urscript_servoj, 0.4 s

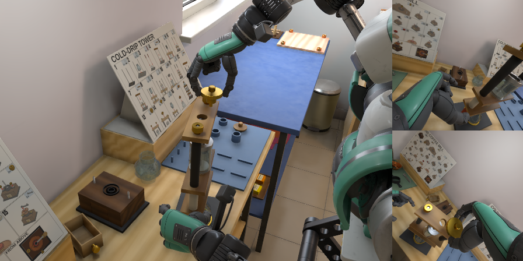R joints 141 30 -101 110 98 -71 64, 426 20 1198, 1 0 -100, 95 31 1, 45, tips 15 16 124, 23 77 125, 6 76 125, -10 42 56, -22 41 51. L joints 16 108 -42 138 119 11 33, 403 195 984, 19 -83 -53, -98 -22 0, 50, tips 15 -2 124, 15 -91 125, 6 -43 75, -10 -40 66, -22 -39 59. Torso joints 270. Base. Camera 186 704 1565, 31 -78 -55, -92 -40 4
servoj([2.4595, 0.5192, -1.7566, 1.9244, 1.7019, -1.2419, 1.1175]) # right
rq_move(136) # right
set_thumb([0.015, 0.016, 0.124]) # right
set_index([0.023, 0.077, 0.125]) # right
set_middle([0.006, 0.076, 0.125]) # right
set_ring([-0.010, 0.042, 0.056]) # right
set_little([-0.022, 0.041, 0.051]) # right
servoj([0.2743, 1.8822, -0.7338, 2.4115, 2.0697, 0.1933, 0.5753]) # left
rq_move(122) # left
set_thumb([0.015, -0.002, 0.124]) # left
set_index([0.015, -0.091, 0.125]) # left
set_middle([0.006, -0.043, 0.075]) # left
set_ring([-0.010, -0.040, 0.066]) # left
set_little([-0.022, -0.039, 0.059]) # left
set_torso([0.270])
set_base([0.000, 0.000, 0.0000])

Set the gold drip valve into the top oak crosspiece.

servoj([2.4528, 0.4031, -1.7768, 1.8492, 1.6818, -1.2532, 1.2279]) # right
rq_move(176) # right
set_thumb([0.016, 0.030, 0.122]) # right
set_index([0.023, 0.069, 0.124]) # right
set_middle([0.006, 0.069, 0.124]) # right
set_little([-0.021, 0.041, 0.051]) # right
servoj([0.2735, 1.8823, -0.7333, 2.4121, 2.0703, 0.1937, 0.5743]) # left
rq_move(123) # left
set_index([0.015, -0.092, 0.125]) # left
set_middle([0.006, -0.043, 0.074]) # left
set_little([-0.021, -0.039, 0.059]) # left
set_base([0.000, 0.000, -0.0001])
